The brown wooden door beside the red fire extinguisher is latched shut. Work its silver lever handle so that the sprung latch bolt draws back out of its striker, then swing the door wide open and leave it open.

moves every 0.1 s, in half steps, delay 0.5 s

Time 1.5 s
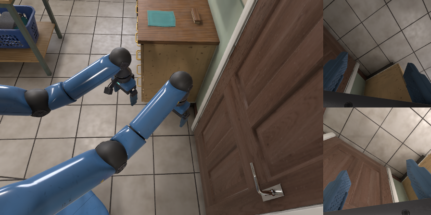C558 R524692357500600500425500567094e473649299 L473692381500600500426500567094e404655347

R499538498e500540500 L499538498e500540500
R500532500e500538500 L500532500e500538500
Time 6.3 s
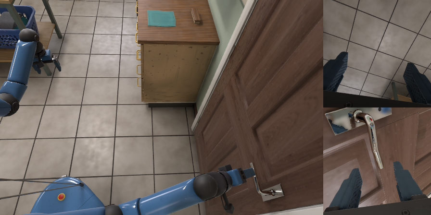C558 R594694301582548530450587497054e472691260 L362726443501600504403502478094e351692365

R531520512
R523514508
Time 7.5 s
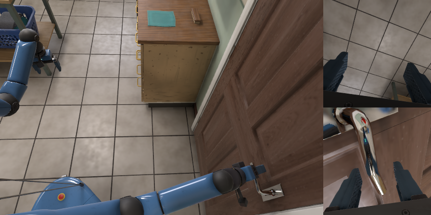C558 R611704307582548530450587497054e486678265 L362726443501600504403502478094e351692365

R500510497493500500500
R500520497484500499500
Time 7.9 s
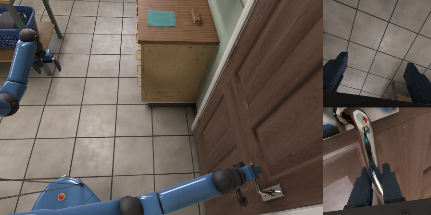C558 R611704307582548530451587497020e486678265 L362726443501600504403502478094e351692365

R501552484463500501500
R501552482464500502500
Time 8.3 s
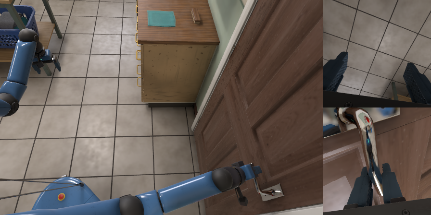C558 R611705307583549526451587490020e487678265 L362726443501600504403502478094e351692365

R502552469465502504500
R501550462467502503500
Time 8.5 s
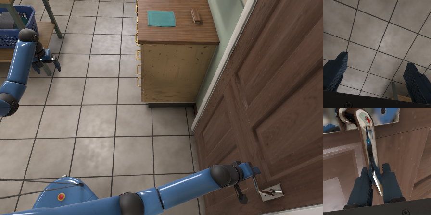C558 R611708306584551519452585478020e487677267 L362726443501600504403502478094e351692365

R501546462472504503500
R501540464481504504500
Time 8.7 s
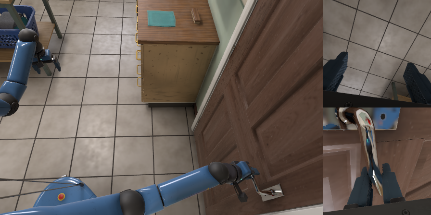C558 R611711305584553512453582466020e487676269 L362726443501600504403502478094e351692365

R502532469
R500528473499502506500
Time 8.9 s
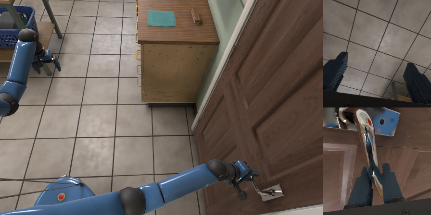C558 R611714303585553504454577455020e488675270 L362726443501600504403502478094e351692365

hold
R501526474499504506500
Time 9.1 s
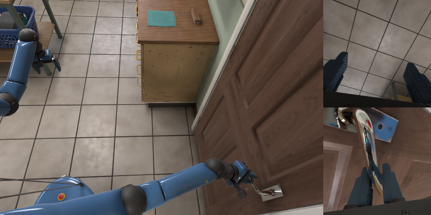C558 R611717301585552498455571446020e489673272 L362726443501600504403502478094e351692365

hold
hold
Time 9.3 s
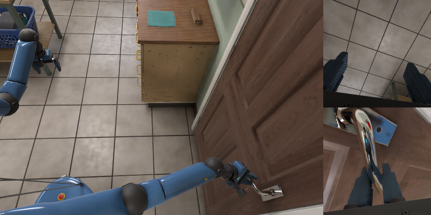C558 R611718300585552494455568441020e489672272 L362727443501600504403502478094e351692365

R491528474501506504500
R478528474
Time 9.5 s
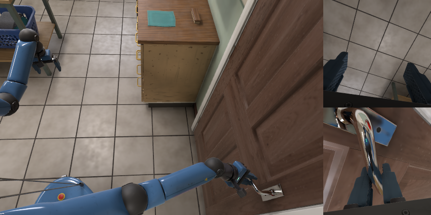C558 R611718300585552494455567441020e489672272 L362727443501600504403502478094e351692365

R465528477501508504500
R455526477502512506500
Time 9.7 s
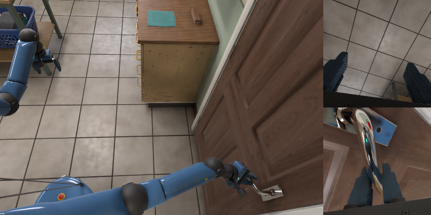C558 R611718300585552494455567441020e489672272 L362727443501600504402502478094e351692365

R443528478502514506500
R436526481502514506500
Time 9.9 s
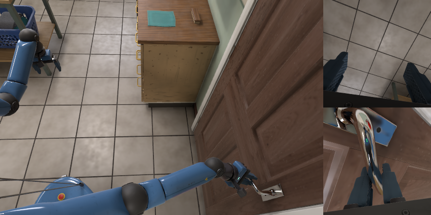C558 R611718300585552494455567441020e490672272 L362727443501600504402502478094e351692365

R424520489511516504500
R418514501520518503500
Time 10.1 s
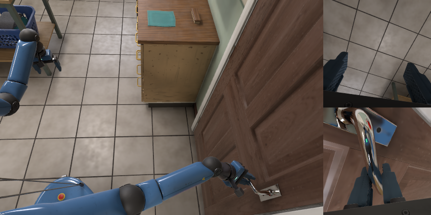C558 R608718300585551493454567442020e487675272 L362727443501600504402502478094e351692365

R416510508525518504500
R417506513528518501500
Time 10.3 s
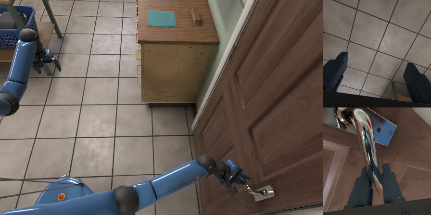C558 R602718300585552490452567444020e482679272 L362727443501600504403502478094e351692365

R418504517527518500500
R418502521527518500500
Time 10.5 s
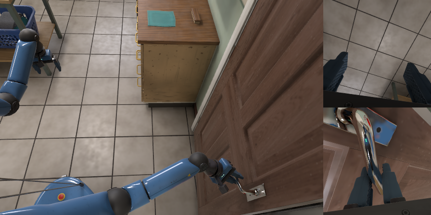C558 R594718301584552486450568447020e476685271 L362727444501600504403502478094e351692365

R421500525526516498500
R420500530525516496500
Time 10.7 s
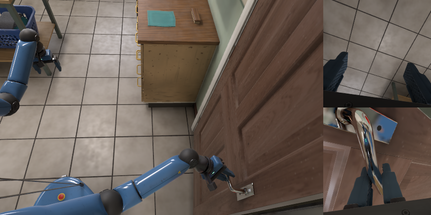C558 R585717303584553485447572455020e469690271 L362726443501600504402502478094e351692365

R420498533525516496500
R419496536525516496500
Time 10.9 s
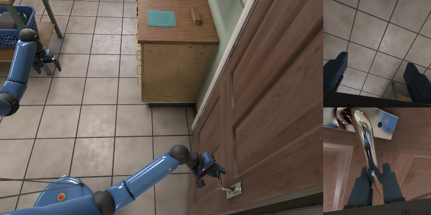C558 R575715306583553485445576465020e463693270 L362726443501600504403502478094e351692365

R422494539522516496500
R423492541521516494500
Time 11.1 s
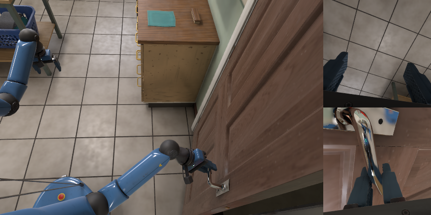C558 R566713310583553485444580476020e457696270 L362726443501600504402502478094e351692365

R424492545520516493500
R427492545520514493500
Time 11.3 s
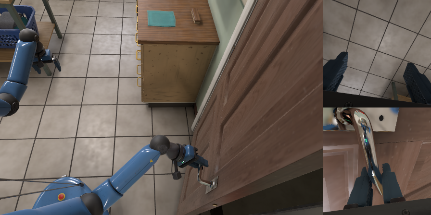C558 R557711314583553484445583486020e452698270 L362726443501600504402502478094e351692365

R434492545518512494500
R443494538514512495500 L503500500
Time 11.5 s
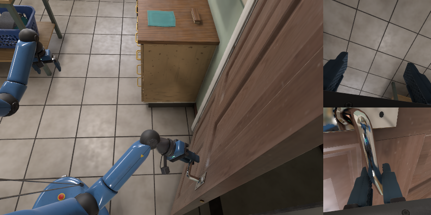C558 R548710318584552484447584497020e448699270 L362726443501600504403502478094e351692365

R454496532509510496500
R463498528508508497500 L503500500
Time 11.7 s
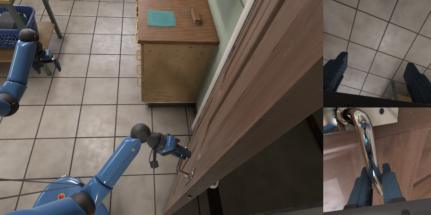C558 R539708323584551482449586507020e445700271 L362726443501600504403502478094e351692365

R474498522506506498500
R484500515503504500534
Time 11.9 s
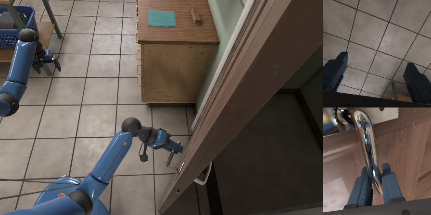C558 R531706328585550481452587516020e442700273 L362726443501600504403502478094e351692365

R493500508
R500500503502500499500 L500500500
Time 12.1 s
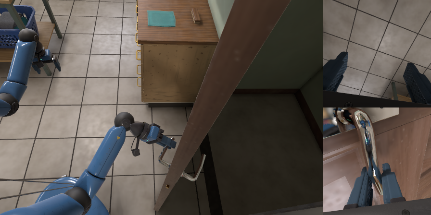C558 R525705332585549480455587522020e440699275 L362726443501600504403502478094e351692365

hold
hold
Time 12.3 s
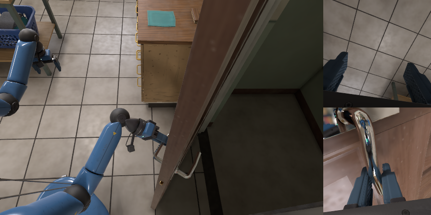C558 R521704334585548478457587525020e439699277 L362726443501600504403502478094e351692365

hold
hold
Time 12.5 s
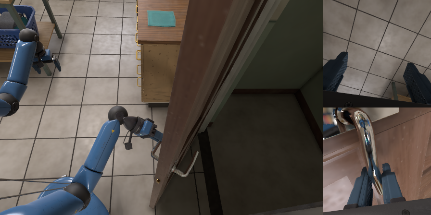C558 R519704336584548477457587526020e439698279 L362726443501600504403502478094e351692365

hold
R496498501
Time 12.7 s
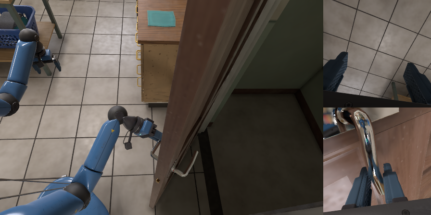C558 R519704336585548477458587526031e439698279 L362726443501600504403502478094e351692365

R482490506
R463478511501500502500
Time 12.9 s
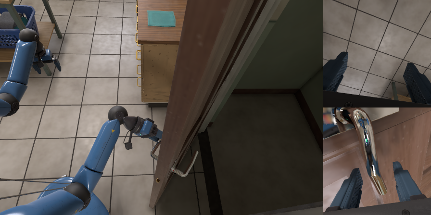C558 R519704336585548477458587526054e439698279 L363726443501600504403502478094e351692365

R438472514506496508500
R419472516510490517500
R424490505514488525500
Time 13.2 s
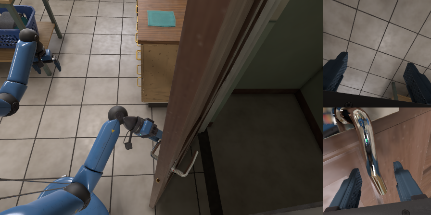C558 R519704336585548477458587527054e439698279 L362726443501600504403502478094e351692365

R436512491516488528491
R448526477517488530500
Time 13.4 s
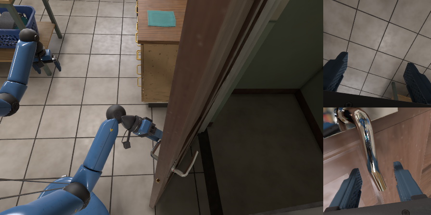C558 R517703337585548478458587527054e438698279 L363726443501600504403502478094e351692365

R456534465517486530481
R465538454516488531500
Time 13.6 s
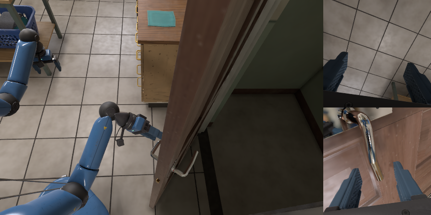C558 R509700338583552481453584528054e436698279 L363726443501600504403502478094e351692365

R471538444516488531488
R479538433516490531500
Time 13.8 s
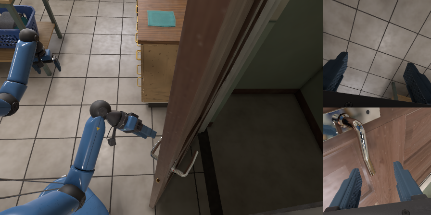C558 R501699339578561488444577530054e434699278 L362726443501600504403502478094e351692365

R490536420513492530489
R501530412514492529500
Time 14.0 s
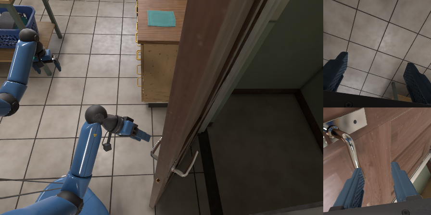C558 R495703336571570496434568532039e433701273 L362726443501600504403502478094e351692365

R509524408515494526489
R515516406515498524500
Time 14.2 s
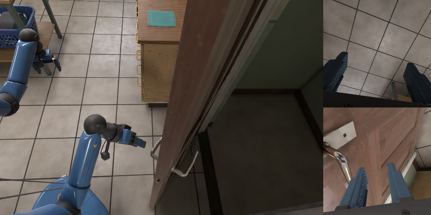C558 R492707330562578504425558532029e432703266 L363726443501600504403502478094e351692365

R520510410520498520500
R529500416528500517500 L500500500
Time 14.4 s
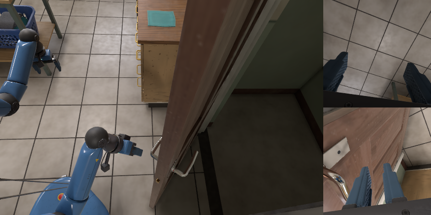C558 R490711322553584511418547532016e430705258 L362726443501600504403502478094e351692365

R541490424531502514500
R555480436532500509500
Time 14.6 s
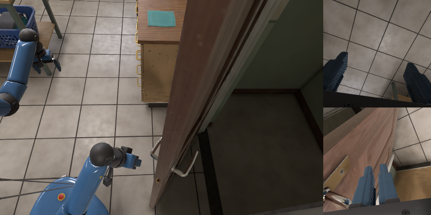C558 R490714312543589518412536532005e427706249 L362726443501600504403502478094e351692365

R565470451534500502500
R571458464534500499500
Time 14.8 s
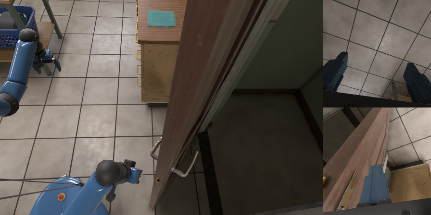C558 R492716302534591524409526533000e423706244 L362726443501600504403502478094e351692365

R572448476534498499500
R568438494534494499500
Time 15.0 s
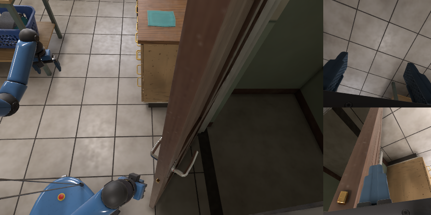C558 R495715293529589535408516536000e419706242 L362726443501600504403502478094e351692365

R564432512534490499500
R557426532533488500500
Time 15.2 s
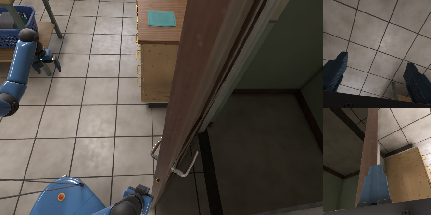C558 R500713288527586543407510537000e420706244 L362726443501600504403502478094e351692365

R549422548532486503500
R539420558531486504500
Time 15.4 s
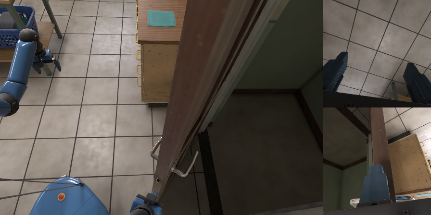C558 R510707283527578557407504537000e426706245 L363726443501600504403502478094e351692365

R531422562528486504500
R521436552524488505500
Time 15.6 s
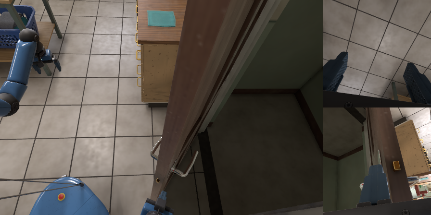C558 R517700283525569568406499535000e435705245 L363726443501600504403502478094e351692365

R512454536515490504500
R506474518508494501500
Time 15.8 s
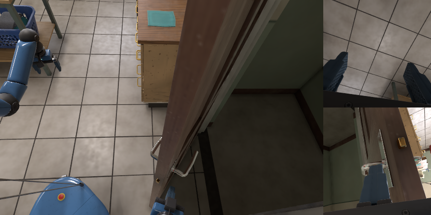C558 R523692287521560577405495530000e444704244 L363726443501600504403502478094e351692365

hold
hold
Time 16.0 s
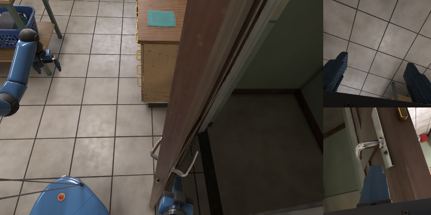C558 R527683294515551584403490523000e453701244 L363726443501600504403502478094e351692365

hold
R489498506500498500500
